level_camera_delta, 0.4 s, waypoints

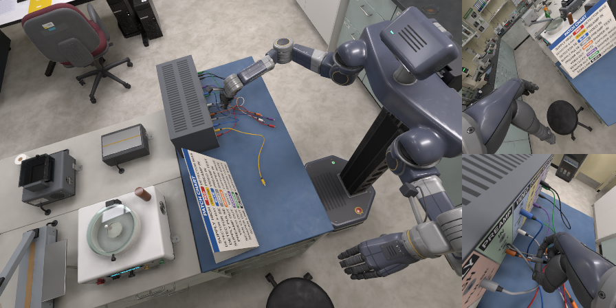R -168 1053 826, -18 95 -25, -21 21 96, 0, tips 17 35 106, 21 55 108, 6 45 62, -10 43 55, -22 42 50. L 252 733 76, 0 100 0, 96 0 27, 96, tips 15 12 123, 21 -106 124, 4 -106 125, -13 -107 122, -28 -104 102. Base. Camera 1994, -11 88 46, 99 12 0

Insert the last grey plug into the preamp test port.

R471500492502511495499t502509496i500491495m500500500r500500500l500500500 L499501499 B500500500
